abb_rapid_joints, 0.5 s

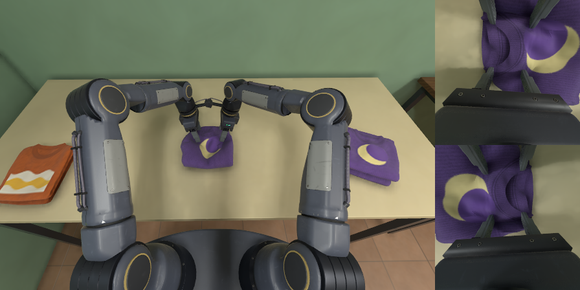R joints 1 66 31 65 -39 65 -55, 578 -20 25, -7 21 -97, 100 0 -7, 60. L joints -3 59 9 69 -17 59 -71, 579 84 21, -7 -21 -98, -100 0 7, 60. Torso joints 477. Base. Head 0 54. Camera 46 0 680, 58 0 -81, 0 -100 0
T_ROB_R: MoveAbsJ [1.4,65.9,30.6,65.0,-38.5,64.8,-54.7], vmax, fine, tool0;
T_ROB_R: g_MoveTo 60.1;
T_ROB_L: MoveAbsJ [-2.8,58.7,8.7,69.1,-17.3,58.5,-71.2], vmax, fine, tool0;
T_ROB_L: g_MoveTo 60.2;
Set_torso [476.7];
Set_base [0.0,0.0,0.0];
Set_head [-0.1,54.3];

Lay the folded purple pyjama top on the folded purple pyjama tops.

T_ROB_R: MoveAbsJ [1.3,66.7,30.6,64.0,-38.3,65.5,-55.0], vmax, fine, tool0;
T_ROB_L: MoveAbsJ [-2.8,59.4,8.7,68.3,-17.2,59.1,-71.2], vmax, fine, tool0;
Set_base [0.0,-0.1,0.0];
